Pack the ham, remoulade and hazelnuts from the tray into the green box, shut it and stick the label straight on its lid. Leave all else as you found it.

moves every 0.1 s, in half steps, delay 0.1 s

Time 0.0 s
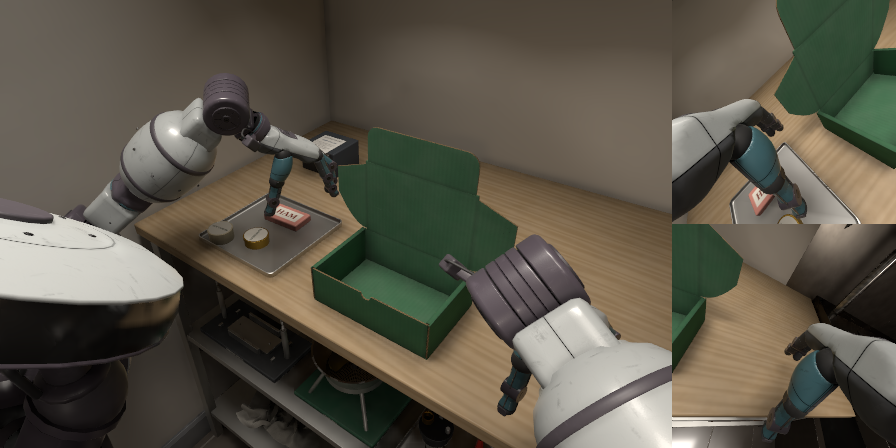C534 R560634356500600500587500550119t521486652i530630654m506630655e568608235 L475631471500600500414500450119t521514652i530370654m506370654e360644461

hold
R500496500e499504502 L500496500
R500486500e499516510 L500486500e489474501
R500472500e498518514 L500472500e483454501
R498462499e496510515 L498460499e481438501
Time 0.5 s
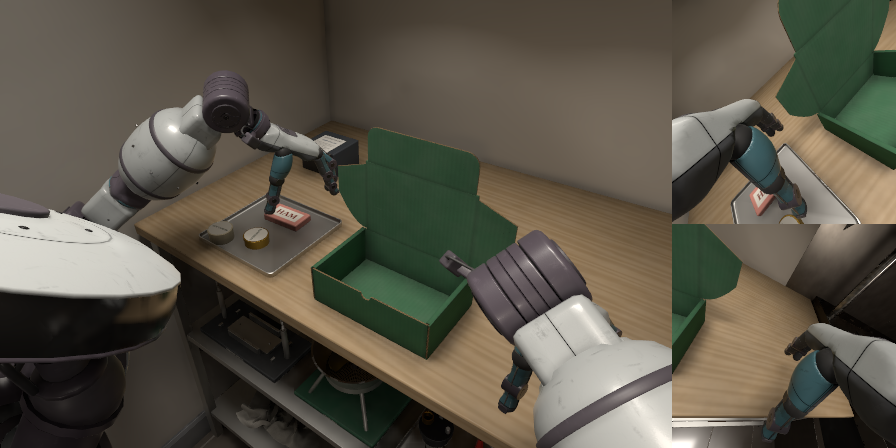C534 R560630356500600500587500550119t521486652i530630654m506630655e568611237 L475627471500600500414500450119t521514652i530370654m506370654e359640461

R500450500501500498500e494496515 L498448499501500498500e481430501
R500442500e495492519 L498442499e482424503
R498446499e495488517 L500448500e487432503
R500452500e494482513 L502452501e491440502
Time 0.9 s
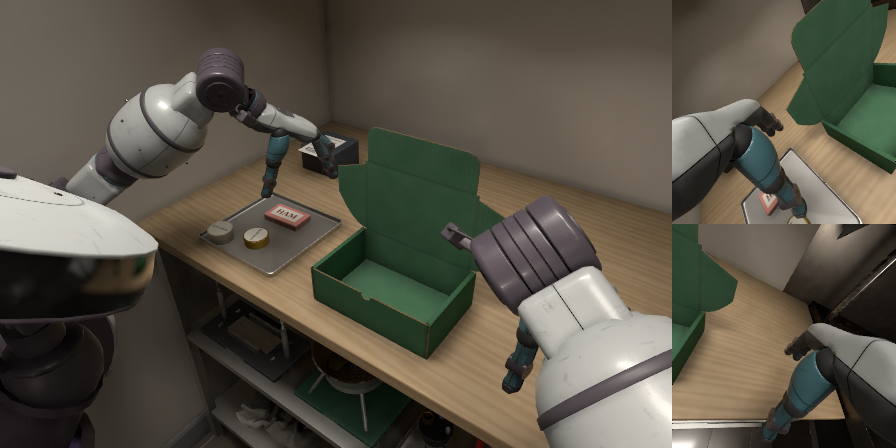C534 R560620356500600500587500550119t521486652i530630654m506630655e567609240 L475617471500600500414501449119t521514652i530370654m506370654e355625462

R500458500e493476509 L502456501e492446500
R500456500e493474509 L500454500e492444500
R500458500e494474507 L500458500e492448498
R498502499e501498498 L500504500
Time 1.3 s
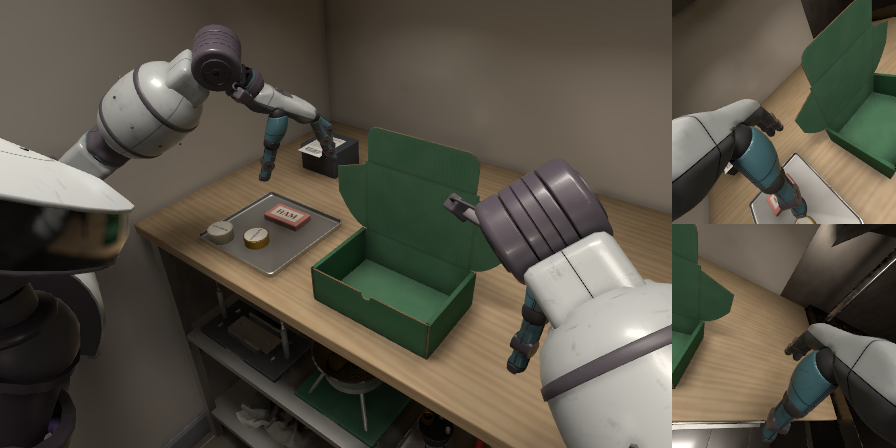C534 R560617356499600499587501550119t521486652i530630654m506630655e566609241 L475611471500600500414500450119t521514652i530370654m506370654e354618462

L501494502
hold
hold
hold
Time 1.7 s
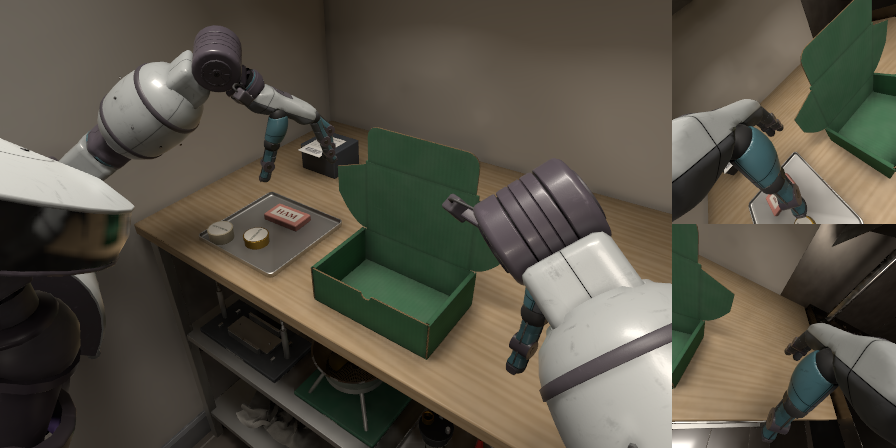C534 R560614356501600500587499550119t521486652i530630654m506630654e566606241 L475611471501600500414501450119t521514652i530370654m506370654e355617462

hold
R499500502 L501500502 B500498501
R497500503 L502500507 B500496502
R497500503500502500500 L504498509500502500500 B500492504
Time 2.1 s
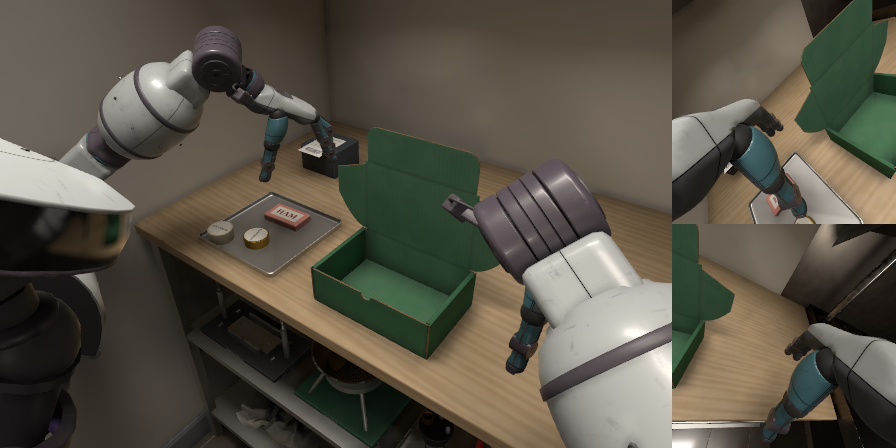C534 R560614357501600500586500550119t521486652i530630654m506630654e566606241 L475611472501600500414501449119t521514652i530370654m506370654e354617461

R496500505 L505498512 B500489506
R494500507500504500500 L506500514500504500500 B500486508
R494500507 L506500514 B500485508
R494498507500504500500 L506500516500504500500 B500485508
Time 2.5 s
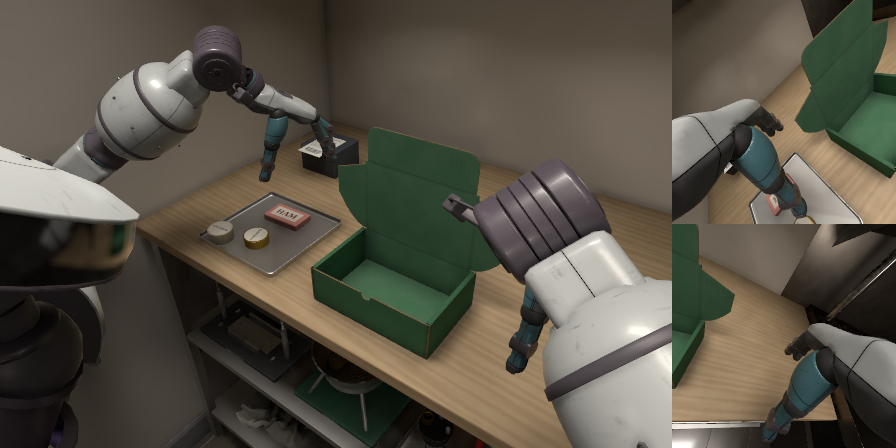C534 R560614356500600500587500550119t521486652i530630654m506630654e570606242 L475611471500600500414500450119t521514652i530370654m506370654e354616456

R494498507 L506498516 B499487508
R493500509500502500500 L504500516 B499488507
R494500507500502500500 L503500513500502500500 B500491505
B500494503
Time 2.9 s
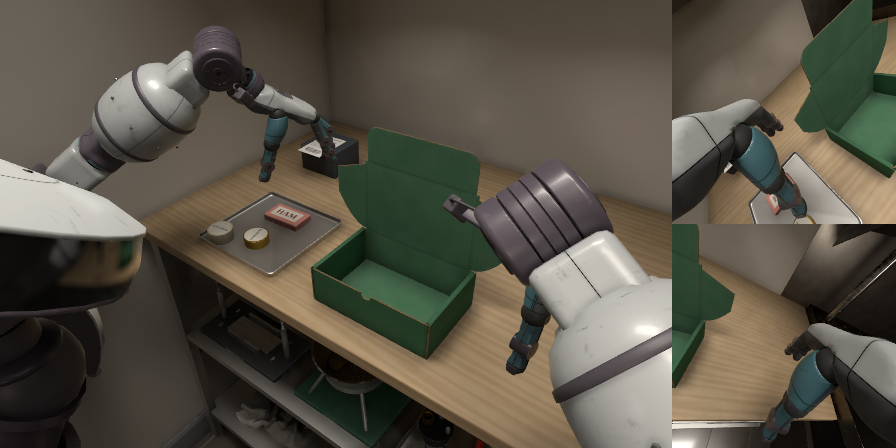C534 R560614356500600500586500550119t521486652i530630654m506630654e574606244 L475611471500600500414500449119t521514652i530370654m506370654e354615451

L503500503
R502500501 L506502502 B500499501
R503500497500502500500 L510500501501502498500 B499500503
R508500492 L517500499 B498499506
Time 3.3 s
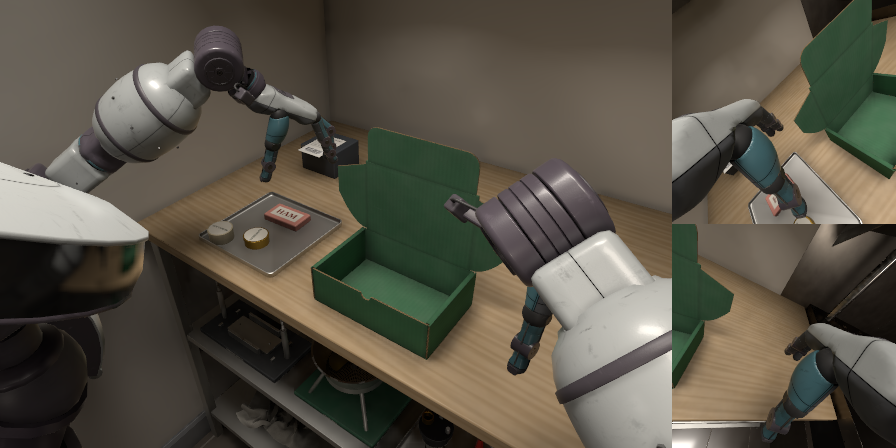C534 R560614356500600500587500550119t521486652i530630654m506630654e574606243 L475611471500600500414500450119t521514652i530370654m506370654e354615451

R512500487500504500500 L526500497500504500500 B497499508
R515498483500504500500 L532498496500504500500 B496498510
R517500482500506500500 L538498496500506500500 B495498512
R520500481500506500500 L544500498500506500500 B494497514
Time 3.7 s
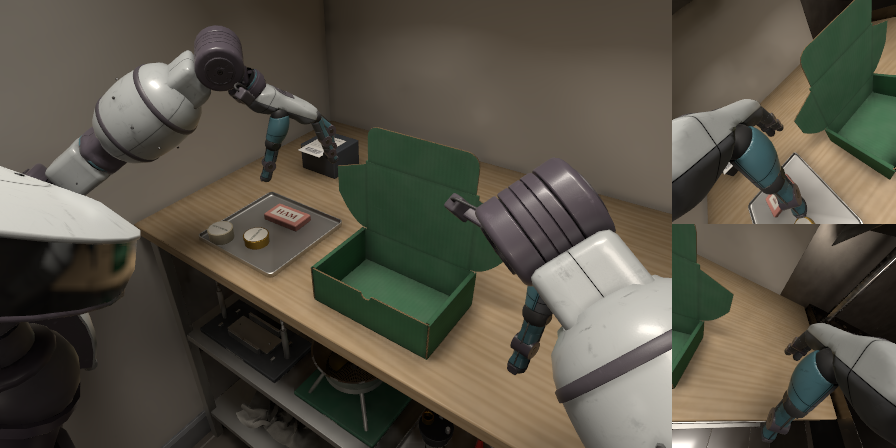C534 R560614356500600500587500550119t521486652i530630654m506630654e574606243 L475611471500600500414500450119t521514652i530370654m506370654e355616450

R523500477500506500500 L549500497500506500500 B493497516
R526500474500506500500 L555500495500506500500 B493497518
R528500473500508500500 L560500494502508499500 B492497520
R531500471500508500500 L564500495502508499500 B492496521
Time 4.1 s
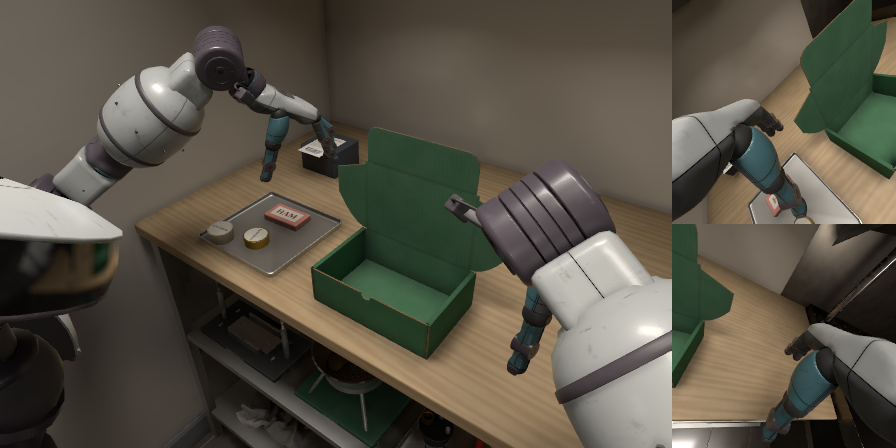C534 R560614356500600500587500550119t521486652i530630654m506630654e574606244 L475610471500600500414500450119t521514652i530370654m506370654e359621448

R531500469500510500500e498494464 L568502496500510500500 B491496522
R532498467501510498500e498492462 L571498493500510500500 B491496522
R534500466501510498500e497494460 L572500493500510500500 B491496523
R534500466500508500500 L574500494500508500500 B491495524
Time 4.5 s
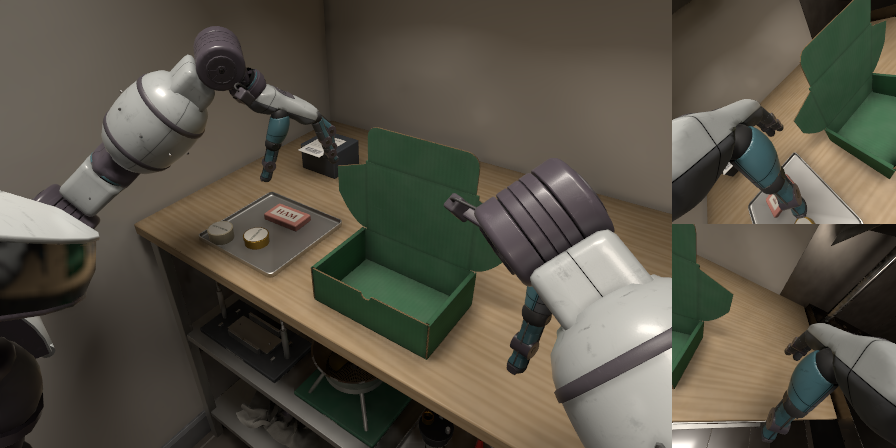C534 R560614356501600500587499550119t521486652i530630654m506630654e574605243 L475611471500600500413500450119t521514652i530370654m506370654e362624445

R534500466500510500500 L576500494500510500500 B490495525
R534500466500510500500 L577500492502510499500 B490495524
R534500466500510500500 L573500491502510499500 B490496524
R534500466500510500500 L571500493500510500500 B491496524
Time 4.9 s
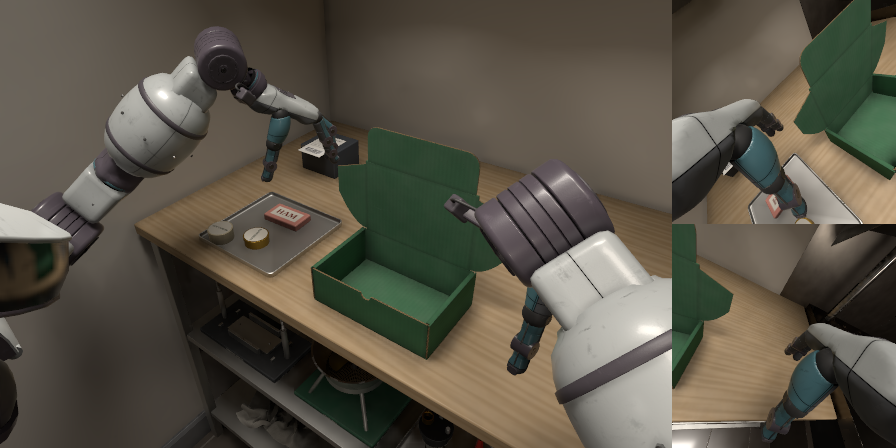C534 R560614356500600500587500550119t521486652i530630654m506630654e574605243 L476611471500600500413501450119t521514652i530370654m506370654e365626440

R534502468500510500500 L570500495500508500500 B491496524
R533500470500508500500 L570500495501508498500 B491496522
R531500469500508500500 L568502494501508498500 B491496521
R529498471500508500500e499490466 L562500494500508500500 B492496520
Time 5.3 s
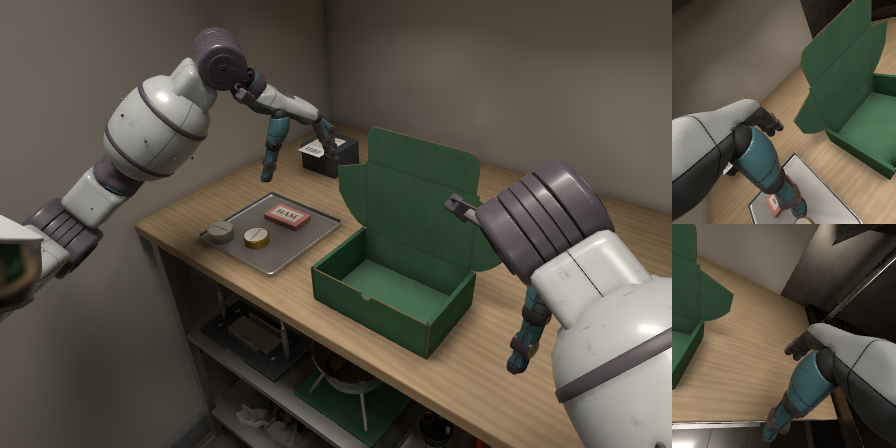C534 R560614356500600500587500550119t521486652i530630654m506630654e574605243 L476611471501600500414500450119t521514652i530370654m506370654e366626436

R526498474500508500500 L555500495502508501500 B493496519
R525500478500506500500 L552500498502508501500 B493497517
R522500479500506500500 L548500499501506498500 B494497516
R518500480 L540500497501504498500 B495498514
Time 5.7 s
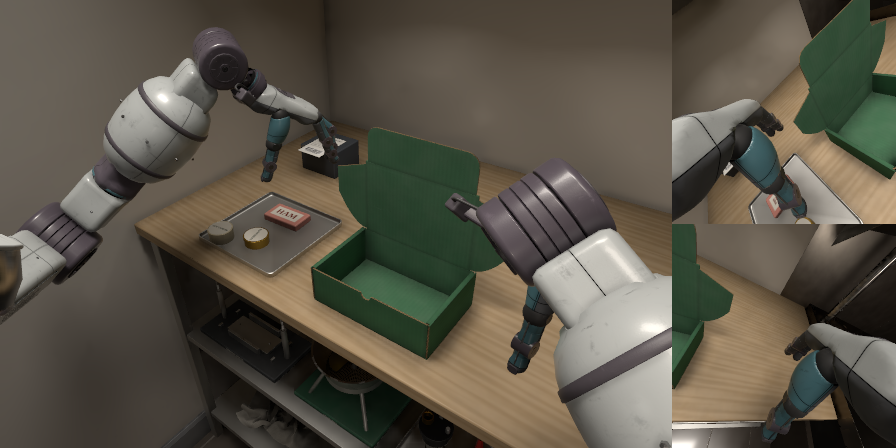C534 R560614356500600500587500550119t521486652i530630654m506630654e575604242 L476611471500600500413500450119t521514652i530370654m506370654e367626432

R515498483501504498500 L532500496500504500500 B495498512
R514500487500504500500 L528500497500504500500 B496498509
R511500491500504500500 L521500500 B497499507
R508502494 L515500498 B498499505
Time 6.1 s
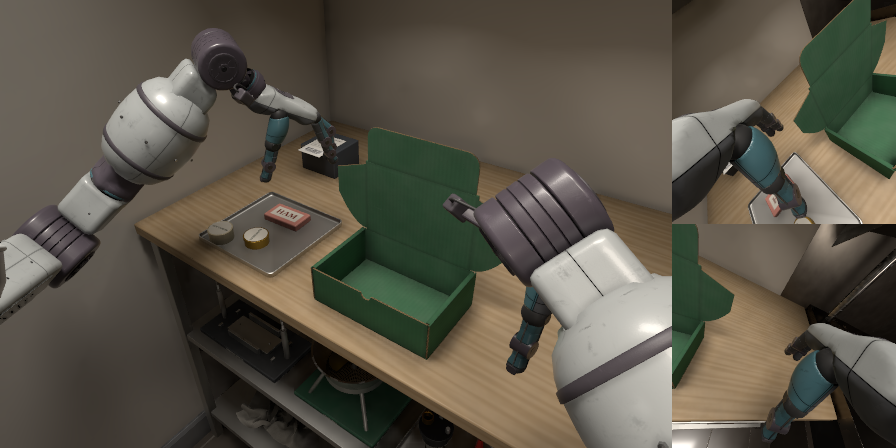C534 R560614356500600501587500550119t521486652i530630654m506630654e575604242 L475610471501600500414500449119t521514652i530370654m506370654e367626430

L510502501500502500500
R500500500
hold
hold
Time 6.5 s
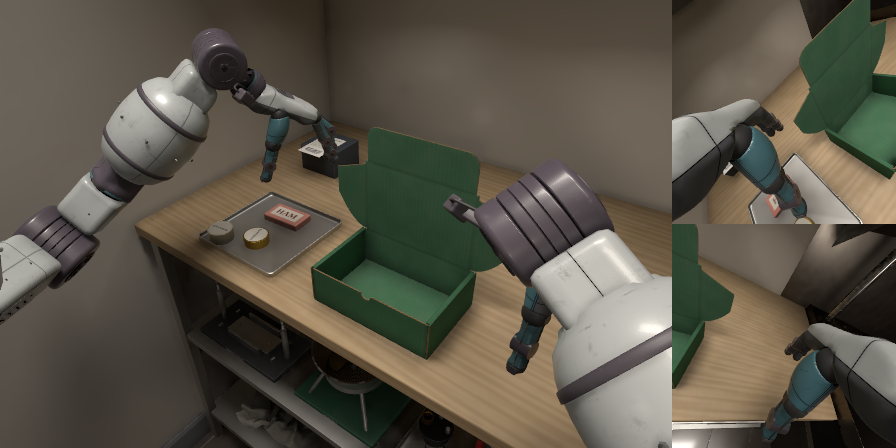C534 R560614356500600500587499550119t521486652i530630654m506630654e575604242 L475611471500600500413500450119t521514652i530370654m506370654e368625429

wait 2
R500502500 L500502500
Re499494496 Le497496497
Re498490493 Le495492495
R500500500e496484491 L500500500e491488493
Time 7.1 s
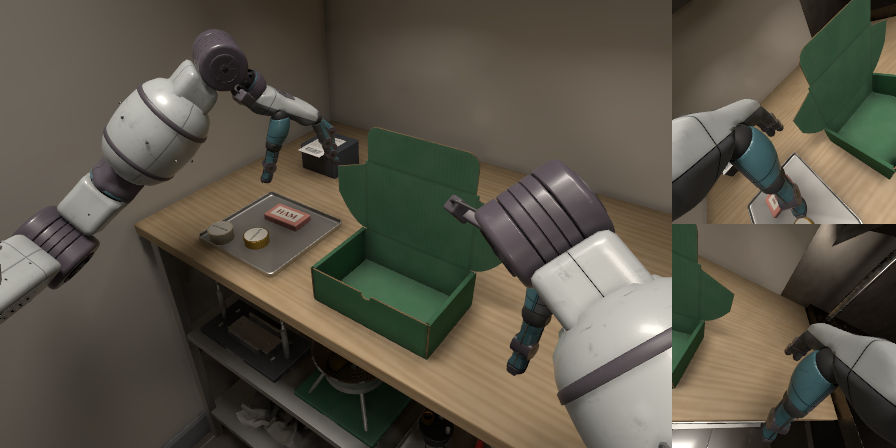C534 R560614356500600500586499550119t521486652i530630654m506630654e574603242 L475611471501600500413501450119t521514652i530370654m506370654e367625429

Re496484491 Le490488491
R500502500e495478488 L500504500e490486491
Re494474486 L500502500e489482489
Re494472484 Le487480488
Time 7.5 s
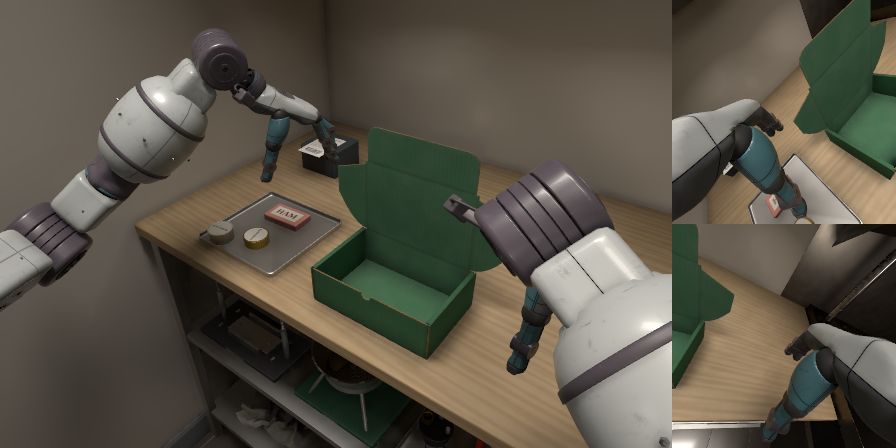C534 R560614356500600500586500550119t521486652i530630654m506630654e573598239 L475611471500600500413500450119t521514652i530370654m506370654e365622427

R500502500e492470483 Le485476487
Re492470485 Le485476486
Re492466485 Le486472484
R500502500e490464485 L500504500e486470484
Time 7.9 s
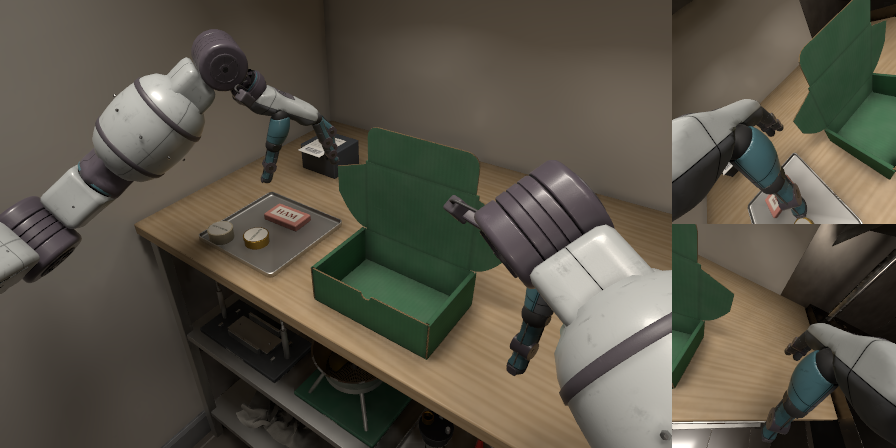C534 R560614356500600500587500550119t521486652i530630654m506630654e572592237 L475611471500600500413500450119t521514652i530370654m506370654e362616424

Re490462483 Le484470483
Re490464485 Le486470482
Re490462485 Le486468482
Re489462487 L498500499e487466480
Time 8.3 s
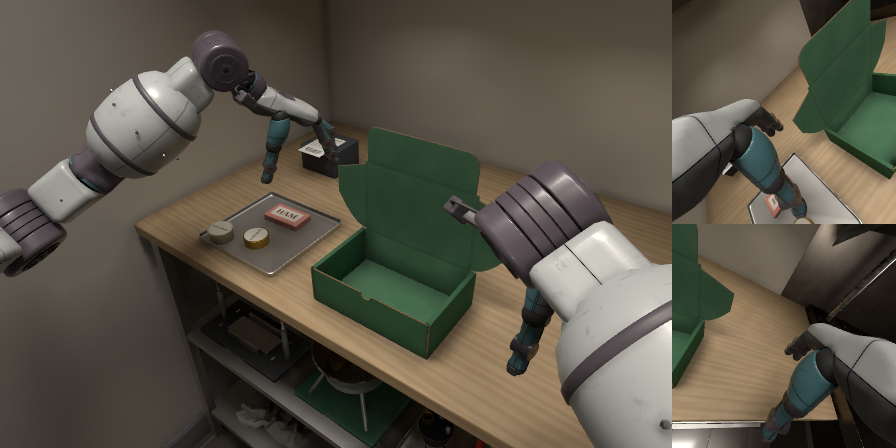C534 R560614356500600500587500550119t521486652i530630654m506630654e570584234 L476611471501600500413500450119t521514652i530370654m506370654e360610421

Re489464487 L498500499e488468482
R501500498e491468489 Le492470483
Re492474492 L500500500e496476486
R500496500e493478494 Le497480489
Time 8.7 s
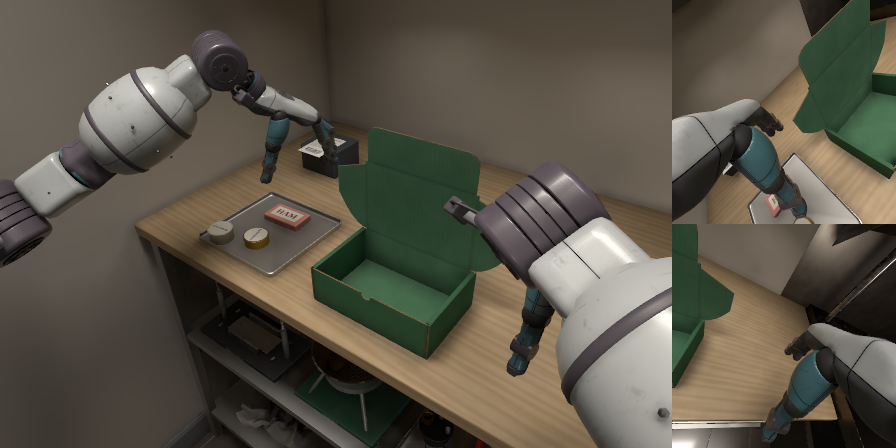C534 R560614356500600500587500550119t521486652i530630654m506630654e568578231 L475611471500600500413500450119t521514652i530370654m506370654e358604417

Re495484496 L500496500
hold
hold
hold
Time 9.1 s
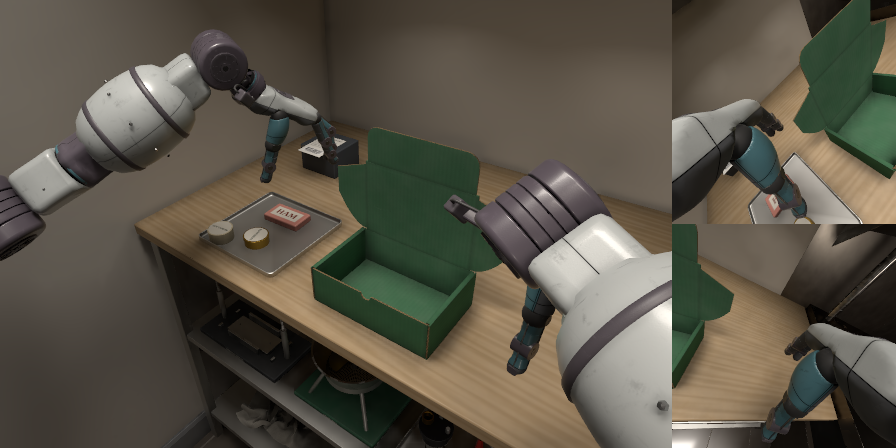C534 R560615356500600500587500550119t521486652i530630654m506630654e567576231 L475611471500600500413500450119t521514652i530370654m506370654e357602416

hold
hold
hold
hold
Le507506496
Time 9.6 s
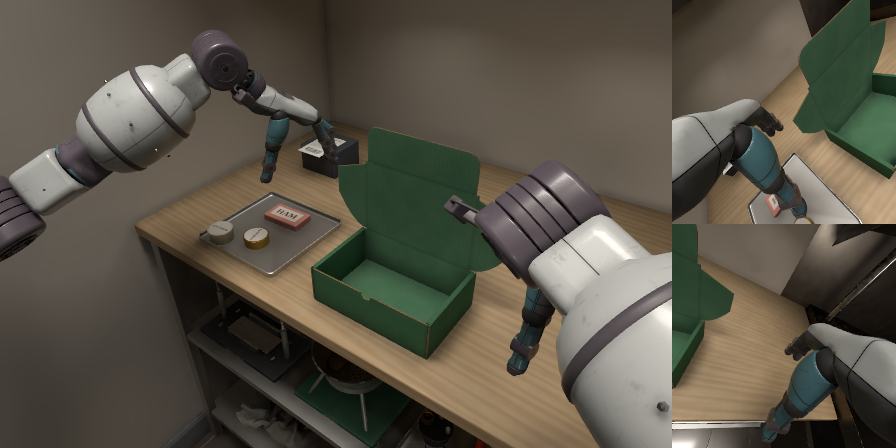C534 R560614356500600501587500550119t521486652i530630654m506630654e567576231 L475611471500600500413500450119t521514652i530370654m506370654e357602416

Le520522489
Le530534483
Le527532485
hold
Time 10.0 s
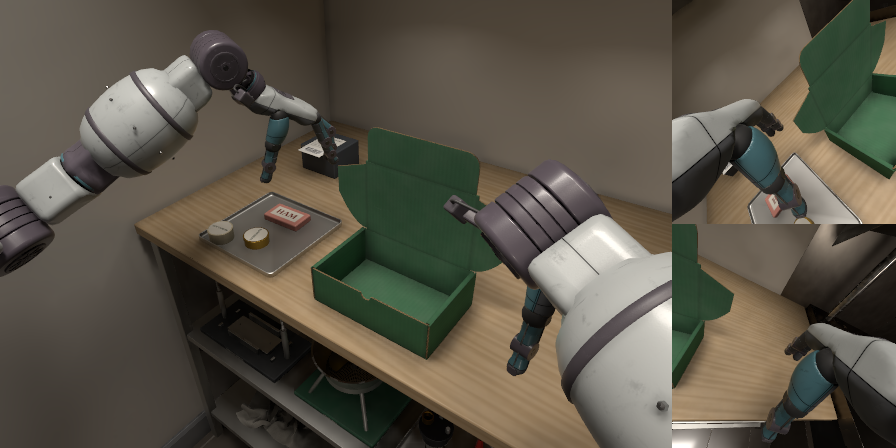C534 R560614356500600500587500550119t521486652i530630654m506630654e567575231 L475611471501600500413500450119t521514652i530370654m506370654e362608414

hold
R500498500
hold
hold
R504496507503498503500t500501501i500499501m500498500 L495512511500494500500t500499500i500501500m500502500
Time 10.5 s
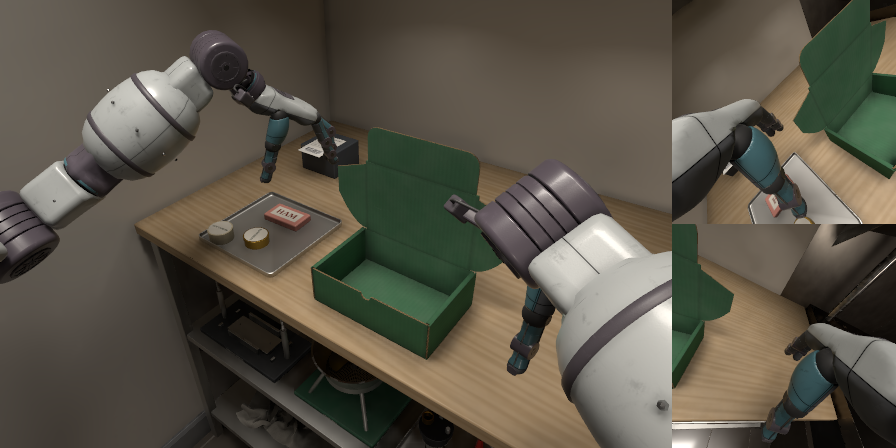C534 R560614356500600501586500550119t521486652i530630654m506630654e567575231 L475611471500600500414500450119t521514652i530370654m506370654e362608413

R508494515509496507500t500505501i500495501m500495500 L489528526500488500500t500495501i500505501m500505500
R515490529515494513500t500508501i500492501m500492500 L479552544500480500500t500492501i500508501m500508500
R519484543522490519500t500511501i500492500m500490500 L474568557500474500500t500490501i500509501m500510500
R525480553527488522500t500511501i500495498m500489500 L468578564500472500500t500490500i500510500m500511500
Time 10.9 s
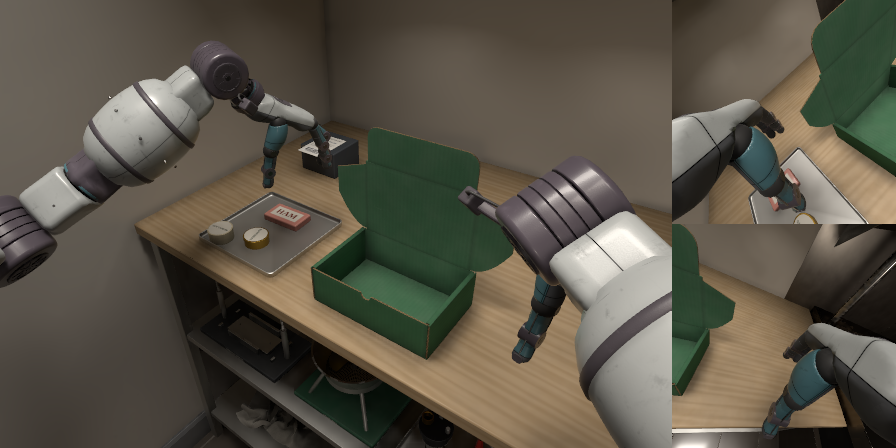C534 R562612362492599509584502554106t521494653i530619657m506622654e567576229 L472620479500600500420500439106t522505653i530379655m506378654e360611412

R528480556529488523500i500497498m500489500 L467576566502470501500t500495500i500504500m500505500
R530482556529488523500i500496499m500490500 L467576566502470501500t500496500i500503500m500505500
R530480556530488525500t500502498i500493500m500490500 L470574564502470501500i500499500m500501500
R528482557530488525500t500505499i500491500m500489500 L475562551502476501500t500493501i500503500m500502500
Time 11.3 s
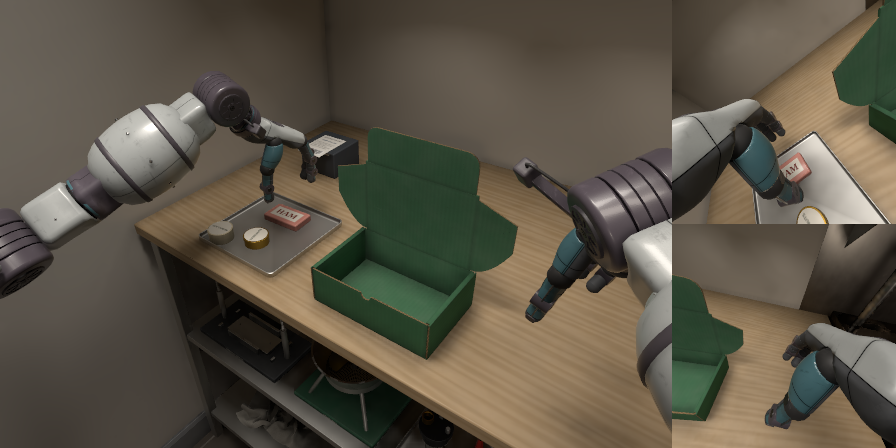C534 R567608374475593526579504562087t522503654i530612655m506608654e566578229 L465635492500600499434500425093t522498653i530385655m506386654e359615409

R528482557530488525500t500508500i500490500m500495500e498514508 L484544537502484501500t500499500i500500499
R528482557531488523500t500510500i500495500m500495500 L492520521502492501500t500499500i500503500m500502500
R530484558531488523500t500510500i500495500 L498506508t500495500i500503500m500503500
R528486557530488525500t500503500i500496500 Lt499500500i500502500m500501500
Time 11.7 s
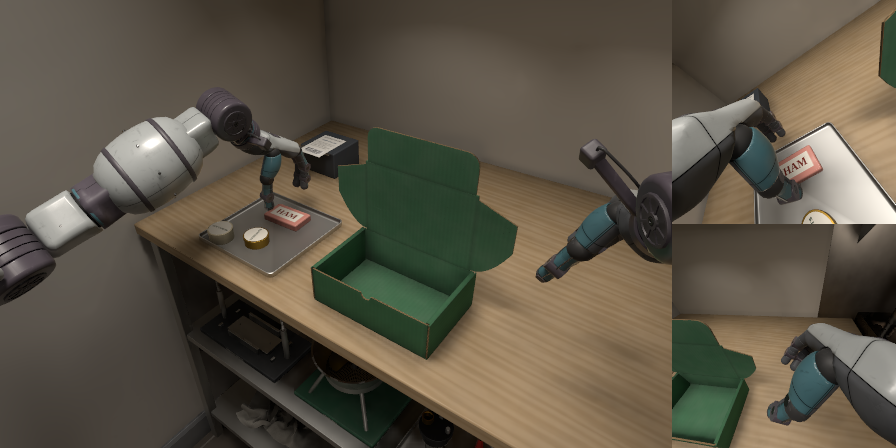C534 R571604386457581540572504569068t522514653i530603655m506600655e566582232 L463641497500600500440500420087t522495654i530388655m506388654e360616409

R527486559530488525500t500503500 Lt500502500
R526486557529488523500t500503500i500498500m500498500
R523490552527490522500t499500500m500499500
R518490540520494516500t500501500i500499500
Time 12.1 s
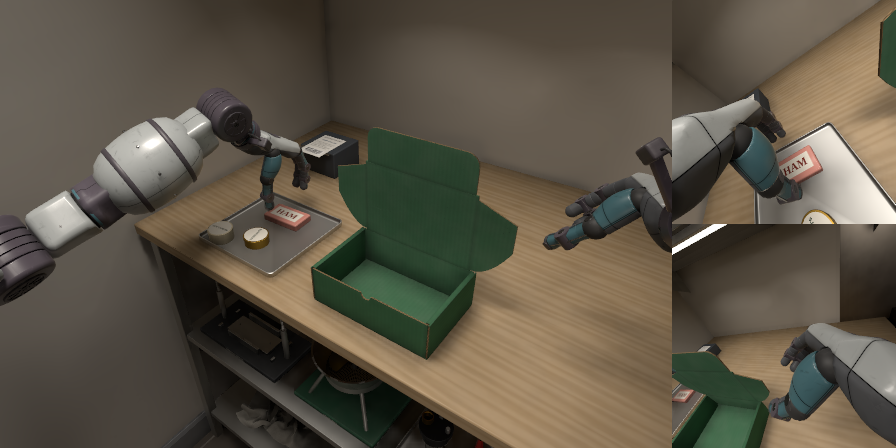C534 R576600398441564549565501576062t521516653i530599655m506599655e564589241 L463641497500600500440500420088t522496654i530388654m506388654e360616409

R511496526514496510500m500501500
R505494512507498504500
hold
hold
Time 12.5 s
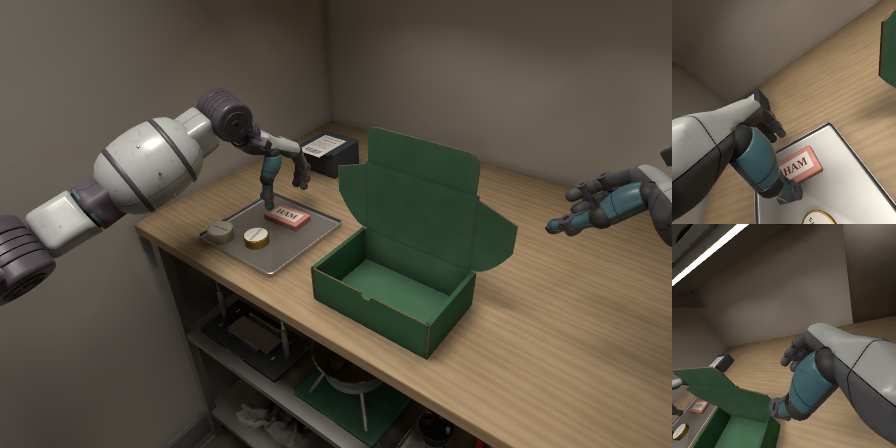C534 R577599401437558552563500577062t521517653i530599655m506599655e563592245 L463641497500600500440500420088t522496654i530388654m506388654e360616409

hold
hold
L499508502t500498500i500504500m500504500
L501516502t500495500i500505500m500505500
L501526502t500492500i500506500m500505500
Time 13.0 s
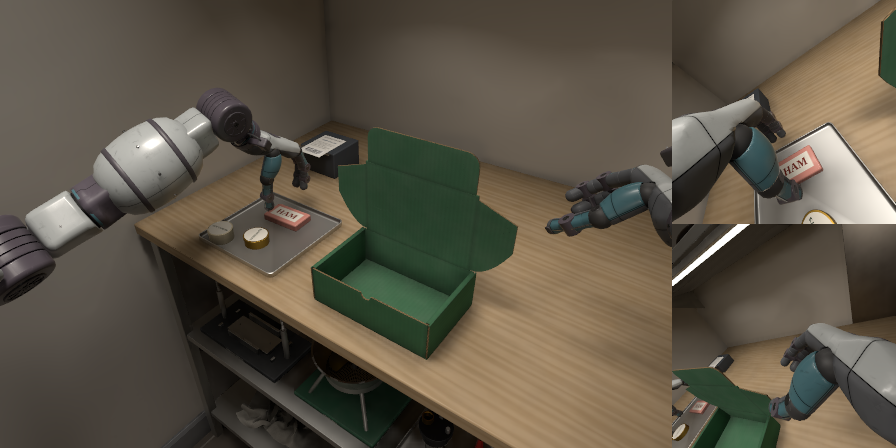C534 R577599401437558552563500577062t521517653i530599655m506599655e563592244 L463642497500600500440500420085t522495654i530390654m506390654e360617408

L503534503t500497500i500505500m500505500
L503538503t500497500i500504500m500505500
L502538501t500498500
L500534500t500497500
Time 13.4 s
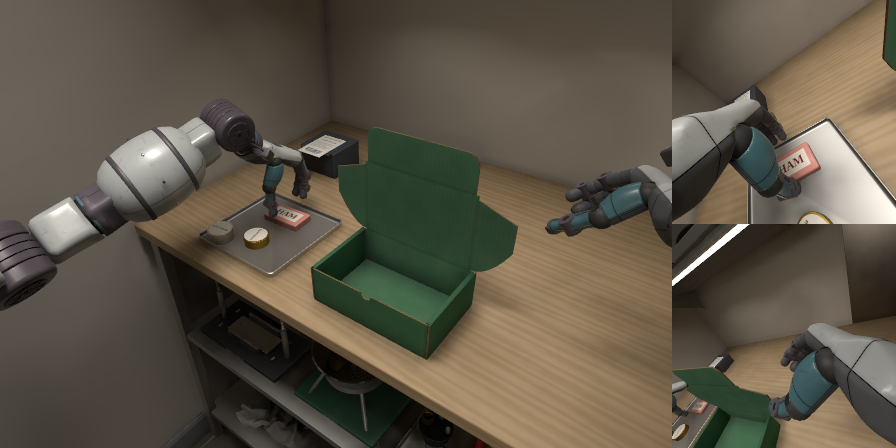C534 R577599401437558552563500577062t521517653i530599655m506599655e563592244 L464649498500600500440500420073t522490654i530397654m506396654e361619407

R500500500 L499530498t500499500i500502500
L496522493t500495500i500505500m500503500
L493516490t500499500i501500500m499500500
L494512492i500498500m500499500
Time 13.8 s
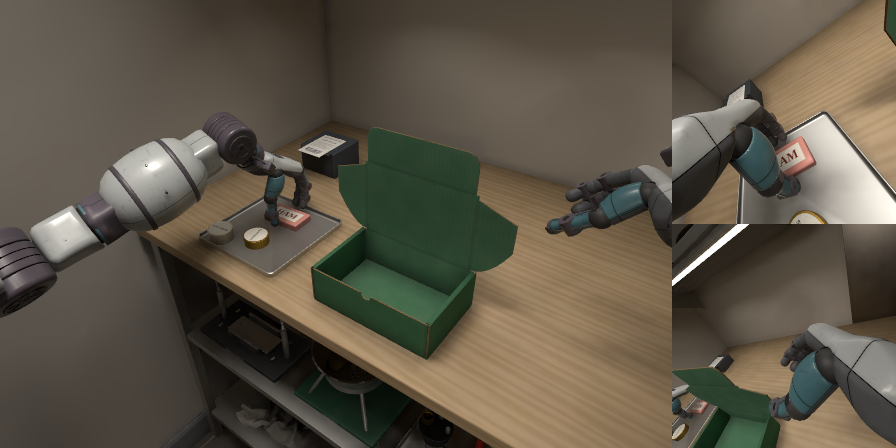C534 R577599401437558552563500577062t521517653i530599655m506599655e563592244 L463654497500600500440500420066t522486654i530400654m506399654e359621405

L497510497
L500506500
hold
hold
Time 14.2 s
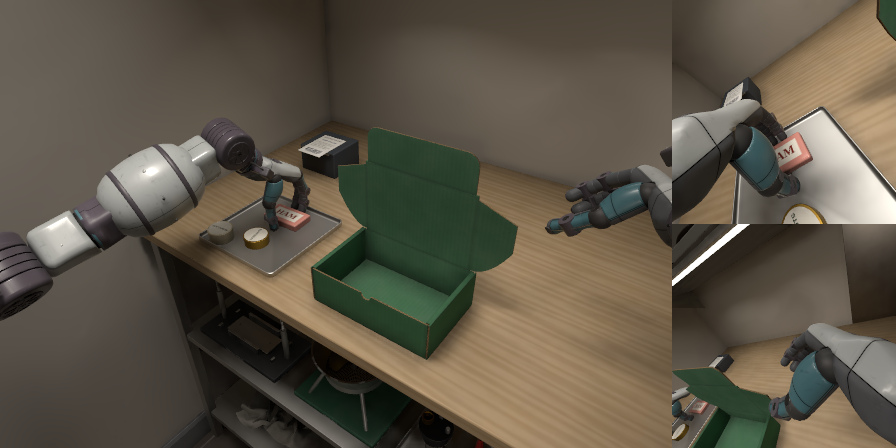C534 R577599401437558552563500577062t521517653i530599655m506599655e563592244 L462656496500600500440500420069t522487654i530397654m506397654e359622405

hold
Lt500497500i500504500m500503500
Lt500496500i500505500m500505500
Li500505500m500505500
Lt500496500i500505500m500505500
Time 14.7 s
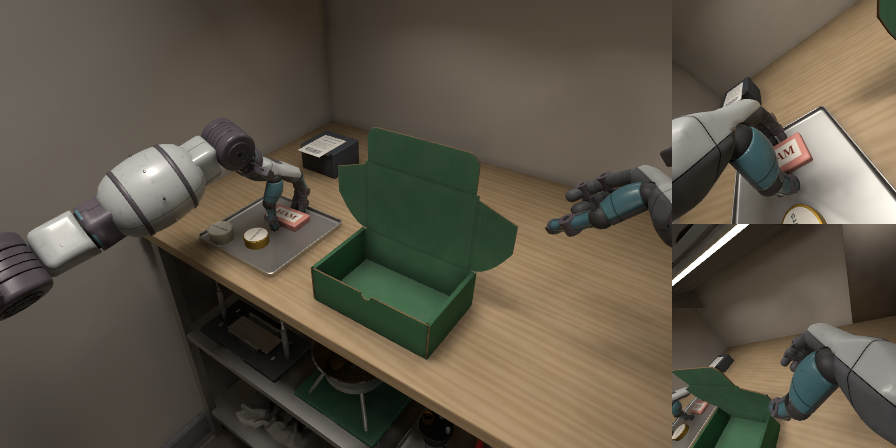C534 R577599401437558552563500577062t521517653i530599655m506599655e563592244 L462656496500600500440500420063t522484654i530401655m506401655e359622405

Lt499496500i500505500m500505500
Lt499496500i500505500m500505500
Lt500501500i500501500m500501500
Lt500497500i500501500
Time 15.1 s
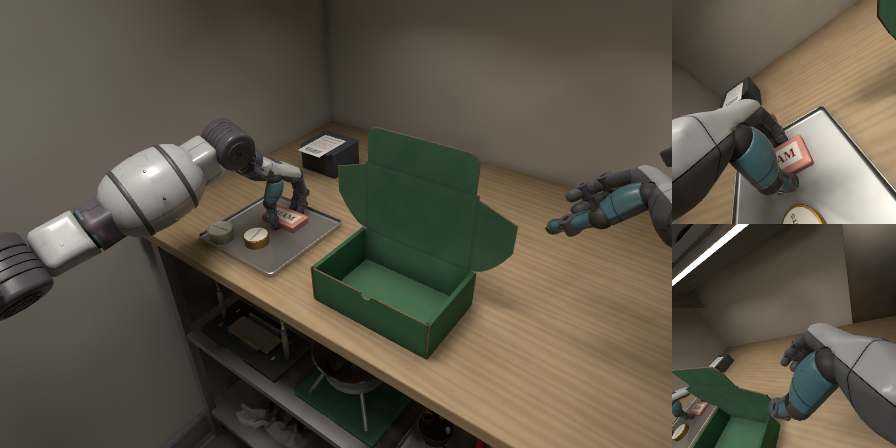C534 R577599401437558552563500577062t521517653i530599655m506599655e563592244 L462656496500600500440500420056t521482654i530406655m506405655e359622405

Lt501493499i500503500m500501500
Lt501490498i500505499m500503499
Lt501491499
Lt500490499i500507499m500505499
L500500500
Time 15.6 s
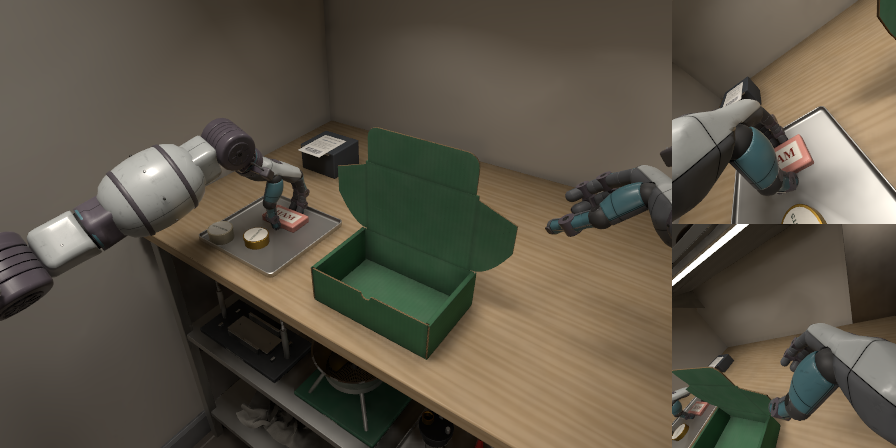C534 R577599401437558552563500577062t521517653i530599655m506599655e563592244 L462656496500600500440500420054t522480653i530406654m506405654e359622405

hold
hold
L500490500
L500476500
L501452496
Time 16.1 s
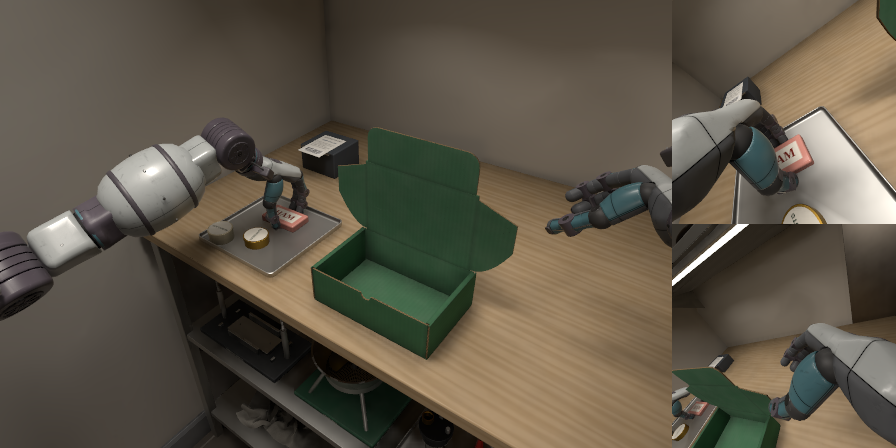C534 R577599401437558552563500577062t521517653i530599655m506599655e563592244 L462654497500600500440500420054t522480653i530406654m506406655e359621405

L504436487500502500500
L509430461500514500500e484480512
L513438437500528500500e475484510
L516446421500536500500
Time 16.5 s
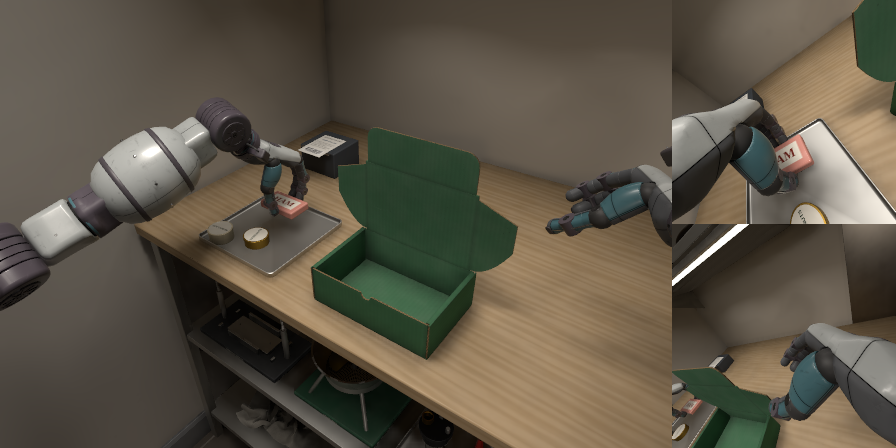C534 R577599401437558552563500577062t521517653i530599655m506599655e563592244 L464641490500600501433501426054t522480653i530406654m506406655e356618407

L516454413498540499500
L515458409498542499500
L515460409498542501500
L515462409498540501500
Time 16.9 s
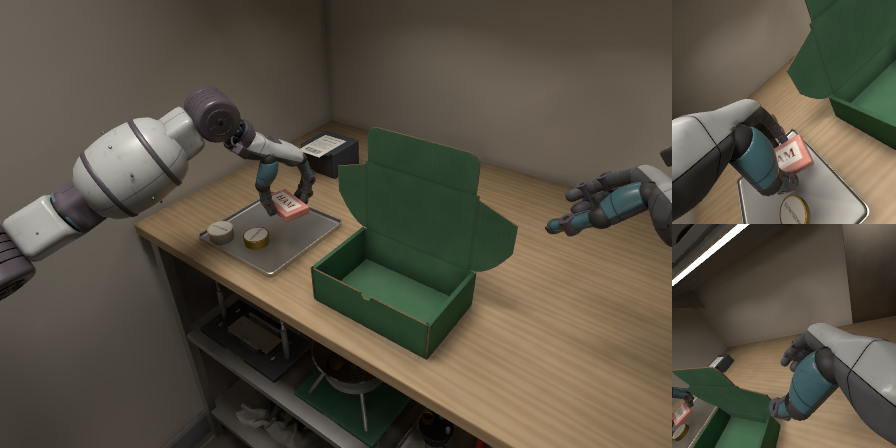C534 R577599401437558552563500577062t521517653i530599655m506599655e563592244 L467633472500600501415501447054t522480653i530406654m506406655e351617407

L517462409498540499500
L527472410498542499500
L541478414498542499500
L559486421498542501500
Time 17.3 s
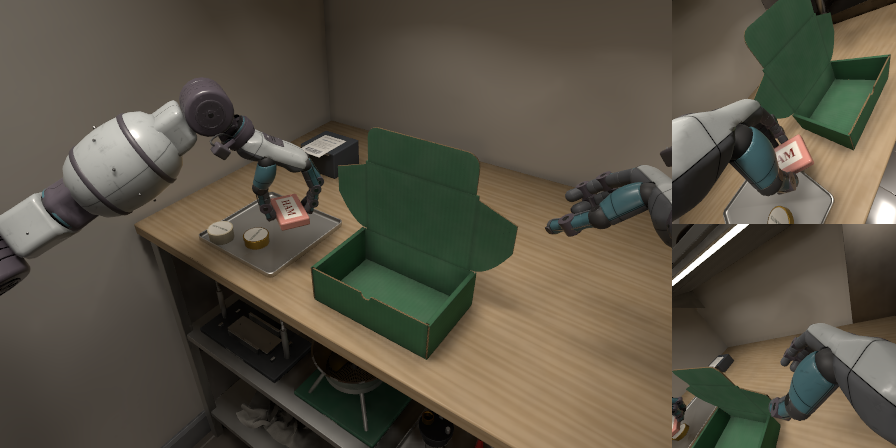C534 R577599401437558552563500577062t521517653i530599655m506599655e563592244 L473626452500600501403501476054t522480653i530406654m506406655e351617408

L572494429498542501500
L582504438498542499500
L584510444498540499500
L588514452498540499500
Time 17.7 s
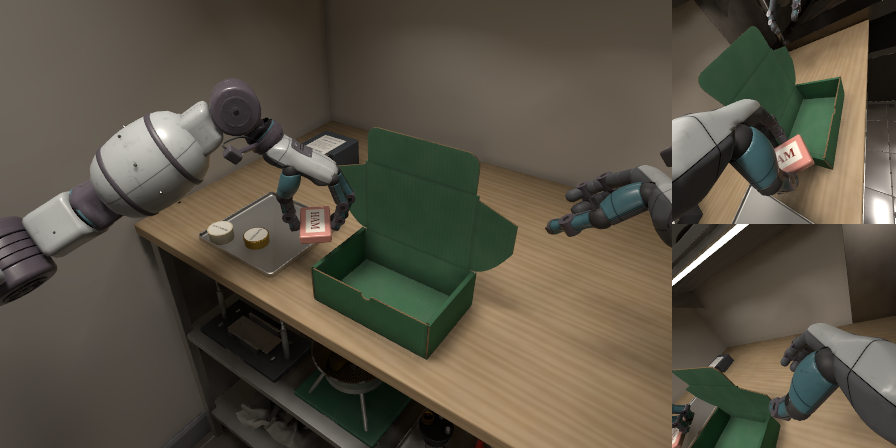C534 R577600401437558552563500577062t521517653i530599655m506599655e563592244 L487627441500600501400500501054t522480653i530406654m506406655e365617409

L588514458498540499500
L590518461500540500500
L590518461500540500500
L587516462500540500500
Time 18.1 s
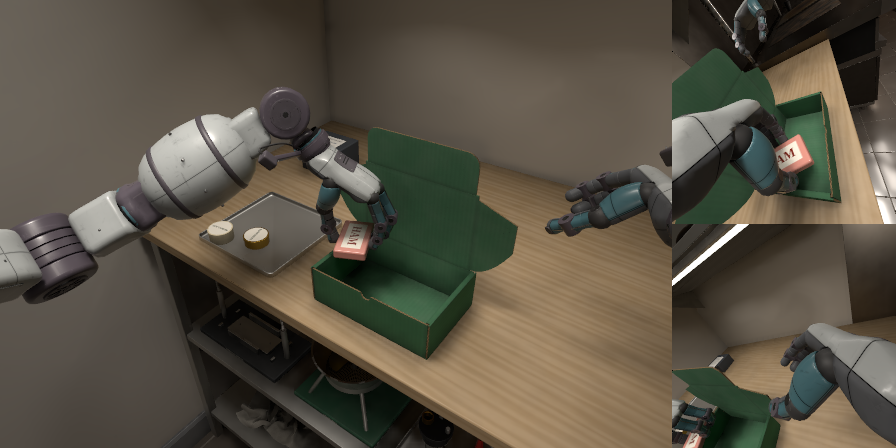C534 R577599401437558552563500577062t521517653i530599655m506599655e563592244 L505630433499600500404499529054t522480653i530406654m506406655e383615408

L580516466501536498500
L561512473501528498500
L540508482500518500500
L517502492
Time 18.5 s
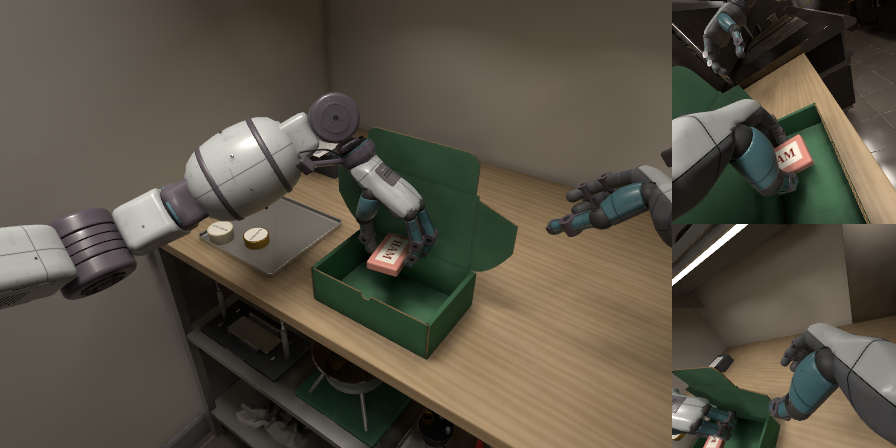C534 R577600401437558552563500577062t521517653i530599655m506599655e563592244 L518633427500600500413500548054t522480653i530406654m506406655e398612406

L505500497
L498500501501500498500
hold
hold
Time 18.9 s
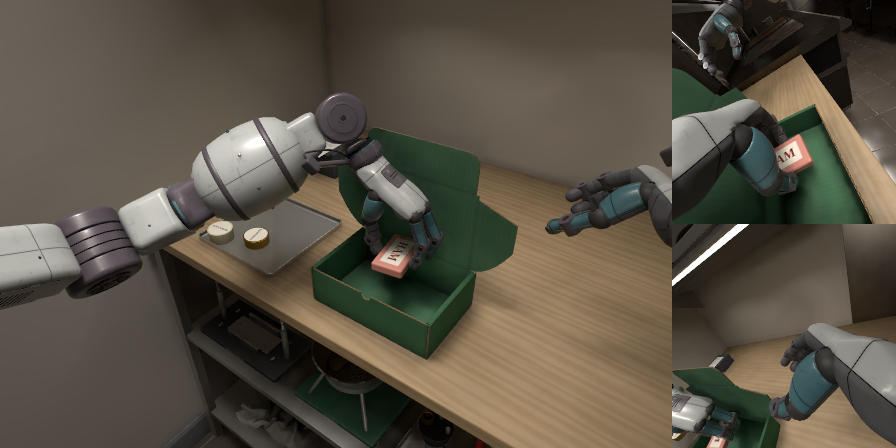C534 R577599401437558552563500577062t521517653i530599655m506599655e563592244 L519633427500600500413500549054t522480653i530406654m506406655e399612406

L500508500
L499518502
L498540501
L498556501
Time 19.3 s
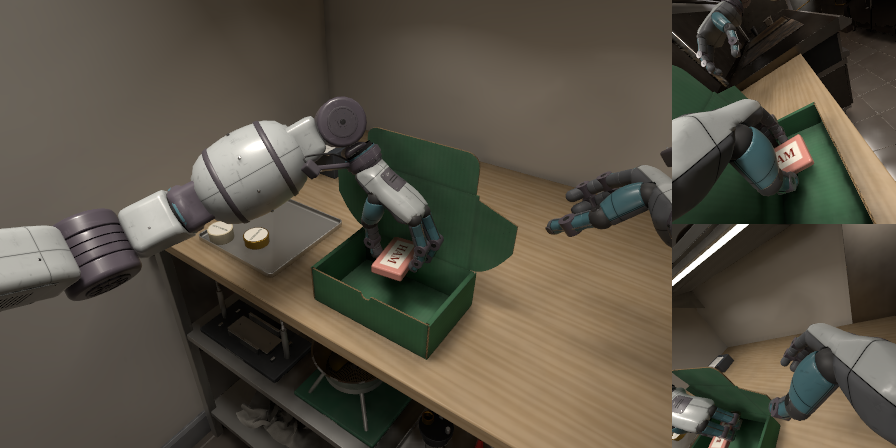C534 R577599401437558552563500577062t521517653i530599655m506599655e563592244 L519638427500600500413500549054t522480653i530406654m506406655e398614405

L498574501
L499580502
L500568500
L501548498
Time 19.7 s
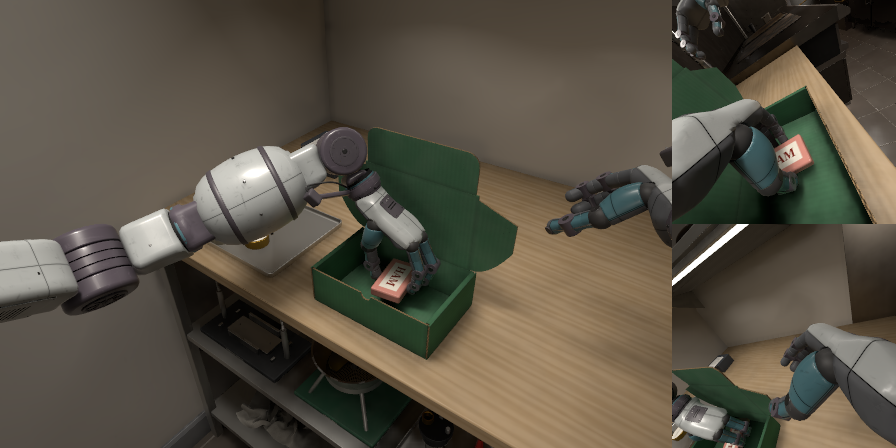C534 R577600401437558552563500577062t521517653i530599655m506599655e563592244 L518652428500600500413500549054t522480653i530406654m506406655e397619402

L500526500
L500516500
hold
hold
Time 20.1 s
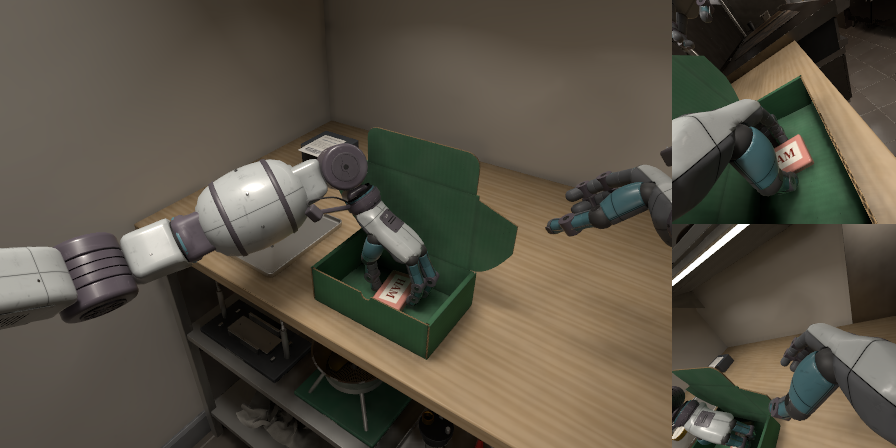C534 R577599401437558552563500577062t521517653i530599655m506599655e563592244 L519656428500600500413500549054t522480653i530406654m506406655e397621401

hold
Lt501492499i500505499m500503499
Lt500497500i500502500m500501500
Lt500501500i500499500m500499500
L500496500
L498482499t500501500i500499500m500499500
